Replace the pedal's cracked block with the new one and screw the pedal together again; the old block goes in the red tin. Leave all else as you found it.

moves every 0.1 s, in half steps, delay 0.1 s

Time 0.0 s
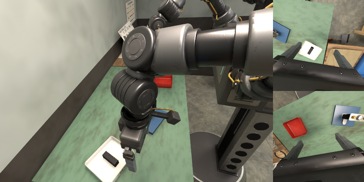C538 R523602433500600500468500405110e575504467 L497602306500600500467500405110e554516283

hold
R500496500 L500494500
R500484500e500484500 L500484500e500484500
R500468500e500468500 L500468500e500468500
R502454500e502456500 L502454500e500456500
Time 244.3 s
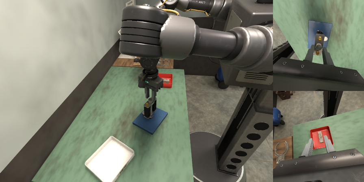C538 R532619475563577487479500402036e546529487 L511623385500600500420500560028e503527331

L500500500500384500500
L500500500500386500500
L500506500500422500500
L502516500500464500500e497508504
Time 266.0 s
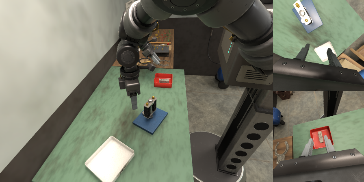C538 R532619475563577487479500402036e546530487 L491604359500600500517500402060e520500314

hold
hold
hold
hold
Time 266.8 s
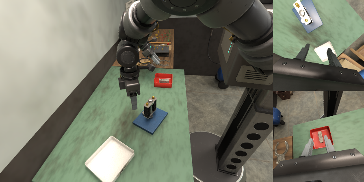C538 R532619475563577487479500402036e546530487 L491604359500600500517500402060e520500314

done
